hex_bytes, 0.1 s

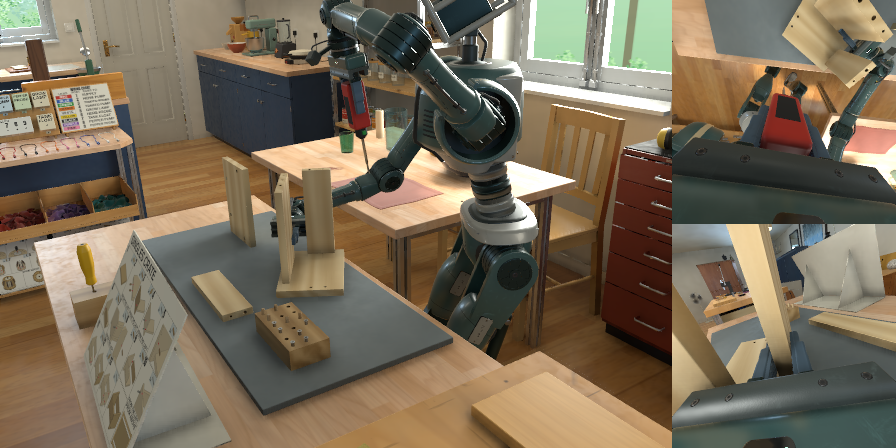R -158 637 1509, -2 1 -100, -100 0 2, 18. L 31 274 1415, 15 99 4, -38 2 93, 42. Base. Camera 737, -2 37 93, 100 5 0

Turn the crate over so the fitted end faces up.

85A7FF7FE800800800FFF800800800800800800B5B800800800
